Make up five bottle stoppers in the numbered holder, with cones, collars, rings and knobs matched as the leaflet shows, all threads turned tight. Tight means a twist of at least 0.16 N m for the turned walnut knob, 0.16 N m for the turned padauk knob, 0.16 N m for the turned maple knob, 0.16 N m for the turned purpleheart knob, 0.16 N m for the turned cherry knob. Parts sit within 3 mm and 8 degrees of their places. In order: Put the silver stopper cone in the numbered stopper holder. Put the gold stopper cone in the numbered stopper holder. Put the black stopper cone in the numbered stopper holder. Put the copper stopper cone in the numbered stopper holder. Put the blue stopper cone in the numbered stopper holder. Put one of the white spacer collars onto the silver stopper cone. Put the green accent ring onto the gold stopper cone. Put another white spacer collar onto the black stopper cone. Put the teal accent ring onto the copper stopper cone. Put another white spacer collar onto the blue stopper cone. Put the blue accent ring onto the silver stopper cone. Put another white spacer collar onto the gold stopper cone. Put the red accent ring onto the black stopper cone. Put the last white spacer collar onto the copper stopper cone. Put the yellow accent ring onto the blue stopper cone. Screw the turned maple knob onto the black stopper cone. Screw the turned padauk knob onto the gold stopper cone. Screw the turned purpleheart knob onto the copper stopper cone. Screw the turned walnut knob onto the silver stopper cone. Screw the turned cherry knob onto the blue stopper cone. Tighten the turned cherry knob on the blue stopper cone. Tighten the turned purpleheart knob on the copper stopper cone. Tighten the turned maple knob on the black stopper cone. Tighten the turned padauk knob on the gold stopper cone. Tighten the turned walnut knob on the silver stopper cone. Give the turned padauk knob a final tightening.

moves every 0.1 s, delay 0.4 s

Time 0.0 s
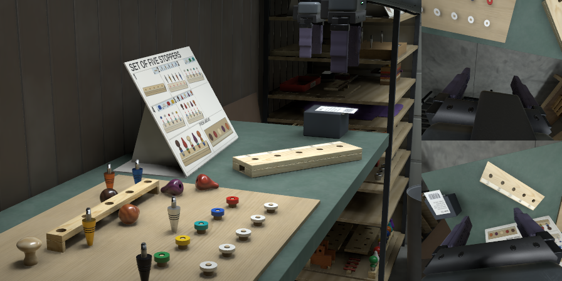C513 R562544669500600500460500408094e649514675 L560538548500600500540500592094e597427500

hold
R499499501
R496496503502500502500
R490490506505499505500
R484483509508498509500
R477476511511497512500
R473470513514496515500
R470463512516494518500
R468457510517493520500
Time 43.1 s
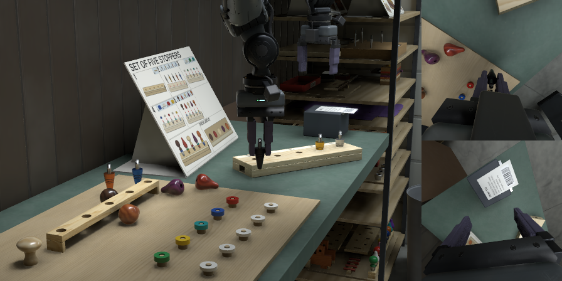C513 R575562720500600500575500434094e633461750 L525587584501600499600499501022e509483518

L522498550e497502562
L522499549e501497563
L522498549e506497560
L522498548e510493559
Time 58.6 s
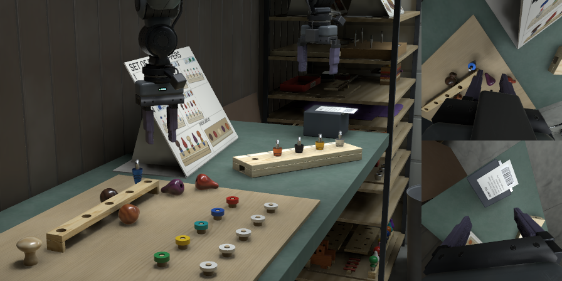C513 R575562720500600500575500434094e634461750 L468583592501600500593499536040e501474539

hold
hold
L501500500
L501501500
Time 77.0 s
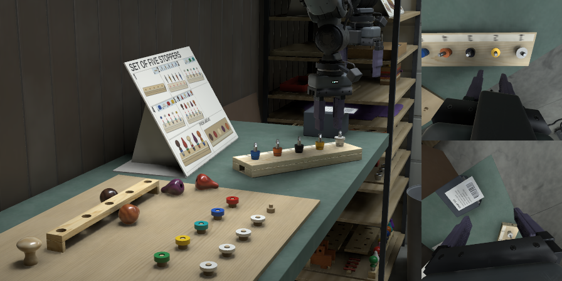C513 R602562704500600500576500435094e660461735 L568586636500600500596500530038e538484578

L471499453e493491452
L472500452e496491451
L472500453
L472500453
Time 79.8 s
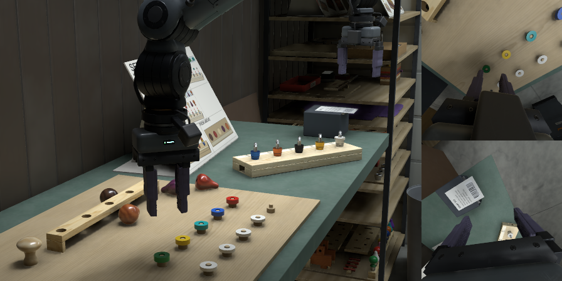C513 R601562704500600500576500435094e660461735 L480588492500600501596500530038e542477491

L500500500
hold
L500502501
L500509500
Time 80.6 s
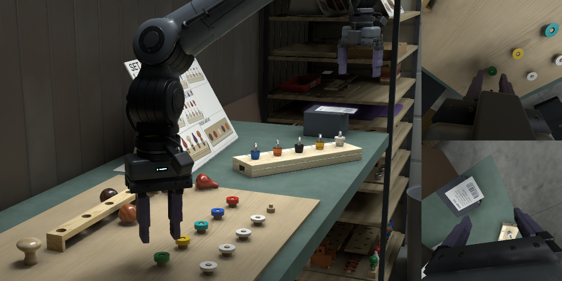C513 R602562704500600500576500435094e660461735 L478596489500600500596500530038e540484496

hold
hold
L500500500500500500462
hold
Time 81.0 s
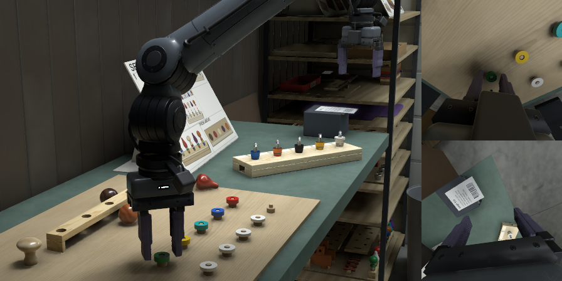C513 R602562704500600500576500435094e660461735 L478604489500600499596500530038e539489500

hold
hold
hold
hold
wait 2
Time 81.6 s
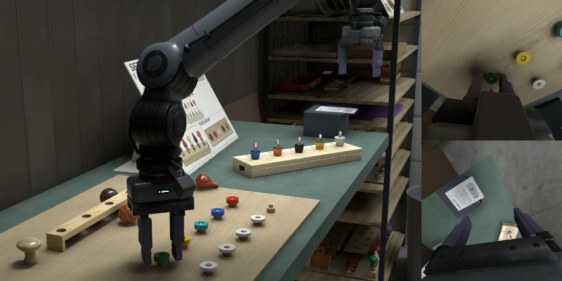C513 R602562704500600500576500435094e660461735 L478605489500600499596500529038e539490501

L500490500e501487494
L501480503
L506475513
L514477525
L521485536
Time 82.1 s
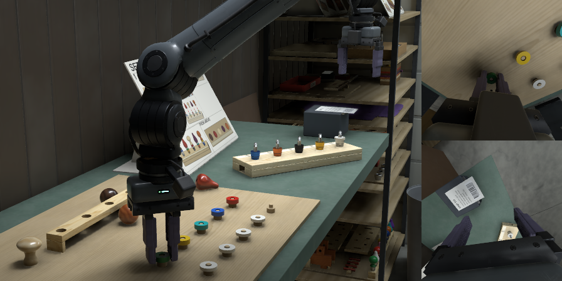C513 R602562704500600500576500435094e660461735 L478605489500600499596500529024e539490501

L524493544
L525496547
L525496547e502494497
L525496546e499494501
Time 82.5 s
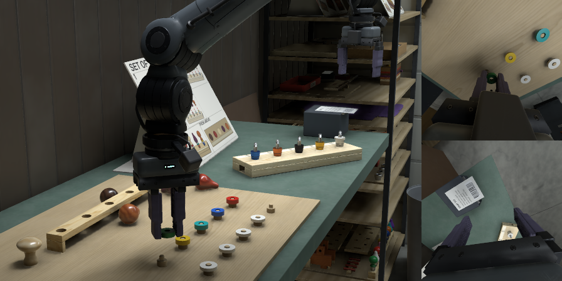C513 R601562704500600500576500435094e660461735 L481595495500600499596501530024e542480493

L525497547
L525497547
L526496547
L526496546
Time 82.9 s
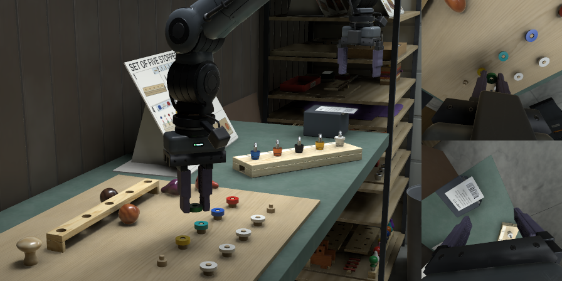C513 R602562704500600500576500435094e660461735 L493592515500600499596501530024e544476488

L525497546e489501517
L525497547e487501521
L524496547e487502523
L525496546e487504526
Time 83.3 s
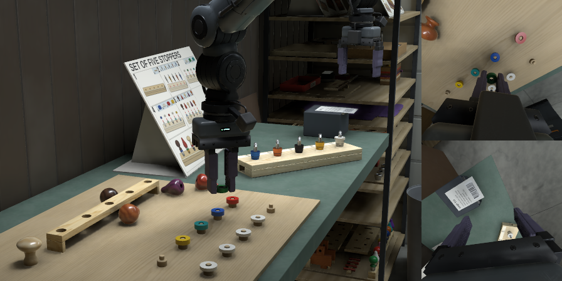C513 R602562704500600500576500435094e659461735 L504591535500600499596500530024e542476491

L525496546e487505529
L525496546e487505532
L525496546e488505534
L525496547e489506539
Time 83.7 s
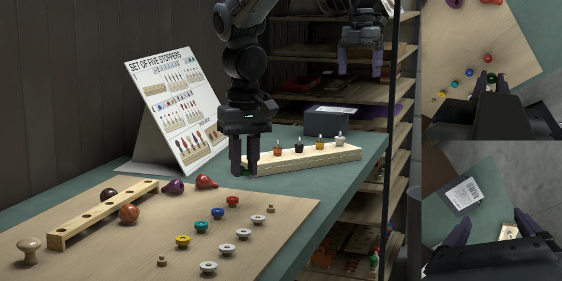C513 R602562704500600500576500435094e659461735 L515589556500600499596500530024e537477500

L525497547e491507540
L525497546e493507543
L525496546e495505545
L525496547e498506546
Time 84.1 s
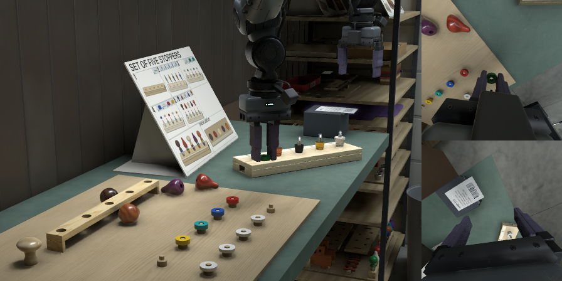C513 R602562704500600500576500435094e659461735 L527587577500600499596500530024e531479514

L525496547e501505547
L525496546
L525496546
L525496547
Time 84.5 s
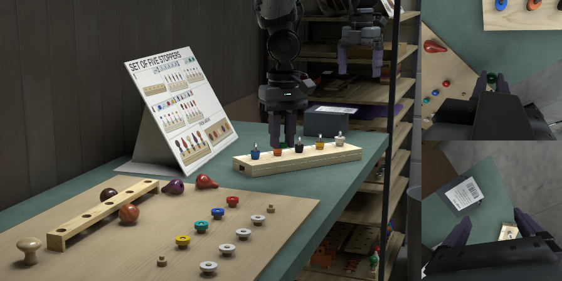C513 R602562704500600500576500435094e659461735 L538586597500600499596500530024e528482534

L525496546e513500550
L525496547e515490551
L524496546e518491548
L523496541e520497542
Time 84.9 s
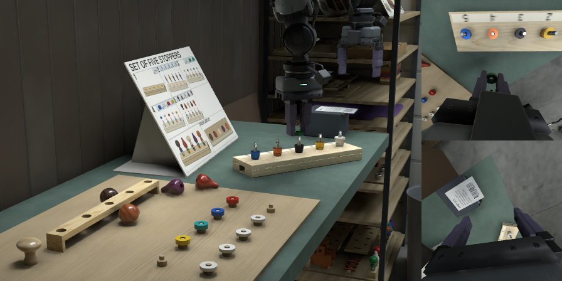C513 R602562704500600500576500435094e659461735 L549584618500600499596500530024e530485555

L520497535
L513503524501500501500
L506509512
L502508504
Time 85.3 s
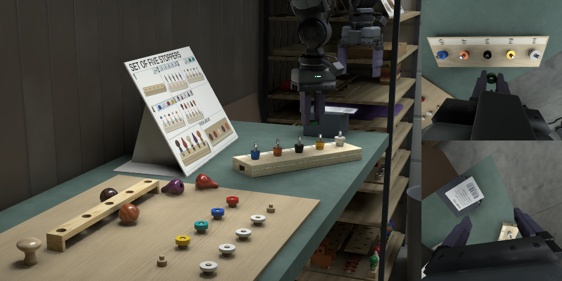C513 R601562704500600500576500435094e659461735 L560582639500600499596500530024e537483577

hold
hold
hold
L500508500
